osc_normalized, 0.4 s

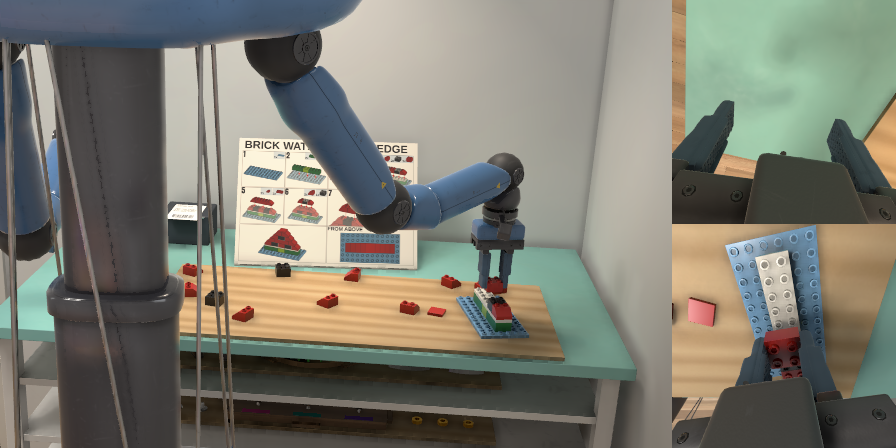R 417 -641 91, -1 0 -100, 9 -100 0, 30. L 508 194 112, 0 0 -100, 0 -100 0, 94. Base. Camera -1308 -228 767, 95 -5 -31, -4 -100 4

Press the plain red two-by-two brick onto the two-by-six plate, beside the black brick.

[0.000, -0.009, -0.004, 0.000, 0.000, 0.000, 0.98, 0.000, 0.000, 0.000, 0.000, 0.000, 0.000, -1.00, 0.000, 0.000, 0.000]
